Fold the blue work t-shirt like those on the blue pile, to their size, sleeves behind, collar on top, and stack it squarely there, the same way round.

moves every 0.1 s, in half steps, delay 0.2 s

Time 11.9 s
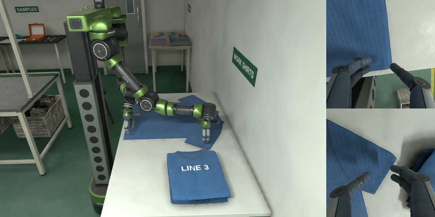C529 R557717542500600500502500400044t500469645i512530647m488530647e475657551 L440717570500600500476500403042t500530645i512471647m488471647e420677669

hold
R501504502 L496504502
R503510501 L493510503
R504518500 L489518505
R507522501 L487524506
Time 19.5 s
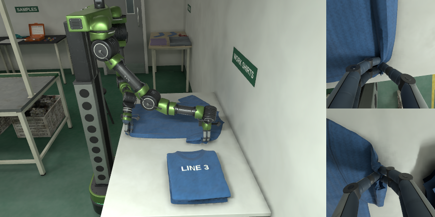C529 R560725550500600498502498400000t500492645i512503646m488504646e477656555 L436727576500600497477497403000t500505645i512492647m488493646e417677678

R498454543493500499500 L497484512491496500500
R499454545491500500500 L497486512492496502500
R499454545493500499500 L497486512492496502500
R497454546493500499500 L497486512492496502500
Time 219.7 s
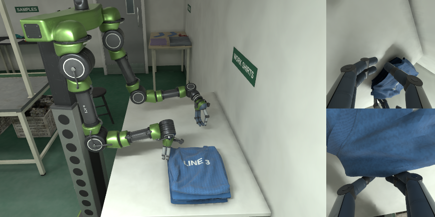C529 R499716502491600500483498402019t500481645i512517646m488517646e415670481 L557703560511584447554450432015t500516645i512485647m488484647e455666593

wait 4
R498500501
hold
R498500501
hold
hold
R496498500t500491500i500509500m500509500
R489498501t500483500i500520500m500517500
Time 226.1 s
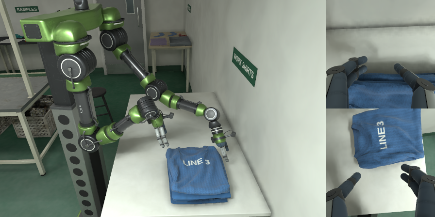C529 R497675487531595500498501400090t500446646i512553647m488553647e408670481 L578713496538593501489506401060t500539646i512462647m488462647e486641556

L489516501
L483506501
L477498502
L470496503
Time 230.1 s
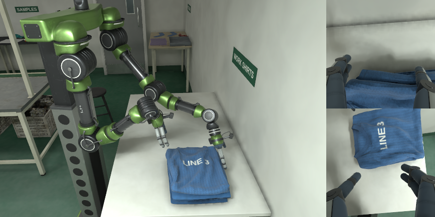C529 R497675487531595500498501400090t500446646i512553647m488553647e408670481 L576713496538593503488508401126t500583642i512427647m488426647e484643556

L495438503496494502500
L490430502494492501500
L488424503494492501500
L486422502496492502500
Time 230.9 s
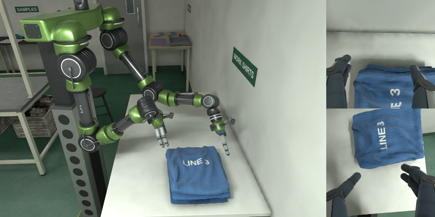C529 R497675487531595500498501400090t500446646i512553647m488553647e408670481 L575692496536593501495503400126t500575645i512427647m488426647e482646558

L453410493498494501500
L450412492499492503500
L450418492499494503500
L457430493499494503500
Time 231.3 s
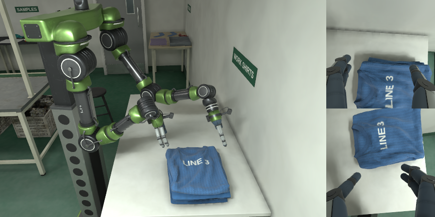C529 R497675487531595500498501400090t500446646i512553647m488553647e408670481 L568677495535594500498501400126t500575645i512427647m488426647e479648558

L464446494
L479466497
hold
L496494502
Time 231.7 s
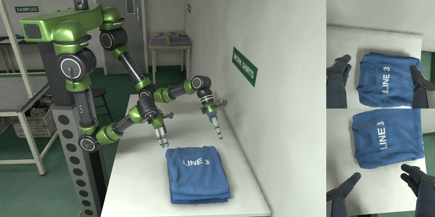C529 R497675487531595500498501400090t500446646i512553647m488553647e408670481 L561666494534594501502500400126t500575645i512427647m488426647e477648556

hold
hold
Rt500491500i500509500m500509500 L489496520497500499500
Rt500482500i500516500m500517500 L482494541496500500500
Rt500481500i500518500m500519500 L469492571494500501500
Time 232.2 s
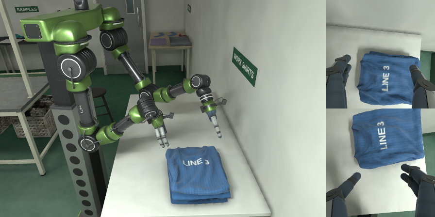C529 R497675487531595500498501400090t500446646i512553647m488553647e408670481 L561664494534594501502500400126t500575645i512427647m488426647e477648556

Rt500487499i500513499 L461490593492500502500
Ri500507500 L454488607492500502500
Rm500502500 L454488611492500502500
Rt500499500 L452488612492500502500
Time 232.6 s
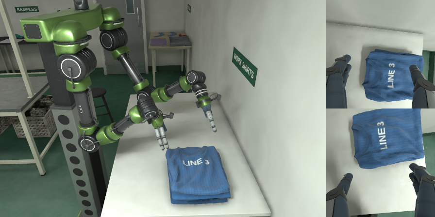C529 R497675487531595500498501400126t500426646i512572646m488573647e408670481 L556663505534594497502496400126t500575645i512427647m488426647e473653562

L452488612492500502500
L452488612492500502500
L454488611492500502500
L453488609492500502500
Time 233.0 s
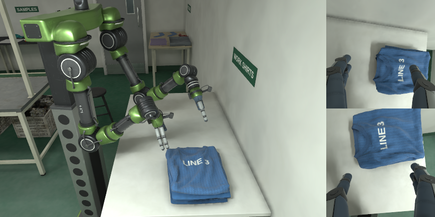C529 R497675487531595500498501400126t500425645i512574647m488575647e408670481 L548661524534594492501491400126t500575645i512427647m488426647e465660573

L453488609493500503500
L452488610493500503500
L453488609493500503500
L455490604492500502500
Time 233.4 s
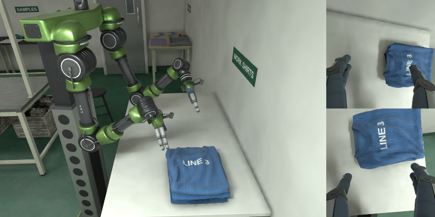C529 R497675487531595500498501400126t500425645i512574647m488575647e408670481 L540659543533594487501485401126t500575645i512427647m488426647e458664582

L459490594492500502500
L466492575
L475492556496500502500
L485494533
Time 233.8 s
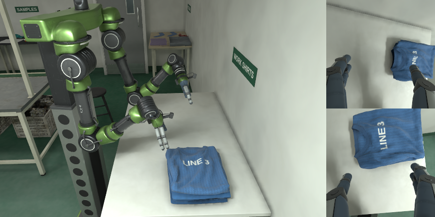C529 R497675487531595500498501400126t500425645i512574647m488575647e408670481 L533658560532593482501480402126t500575645i512427647m488426647e451667589

hold
hold
hold
hold
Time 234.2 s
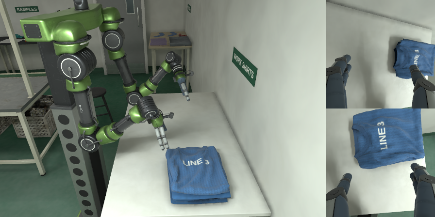C529 R497675487531595500498501400126t500425645i512574647m488575647e409670481 L531657566532593480502479402126t500575645i512427647m488426647e449667591

hold
hold
hold
hold
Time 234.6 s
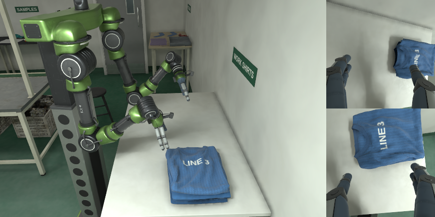C529 R497675487531595500498501400126t500425645i512574647m488574647e409670481 L531657566531593481502479402126t500575645i512427647m488426647e449667591

hold
hold
hold
hold
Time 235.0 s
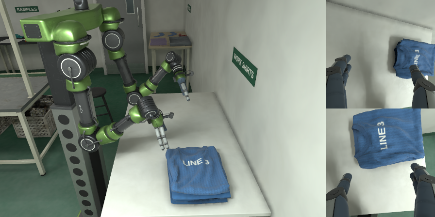C529 R497675487531595500498501400126t500425645i512574647m488574647e409670481 L531657566531593481502479402126t500575645i512427647m488426647e449667591

done
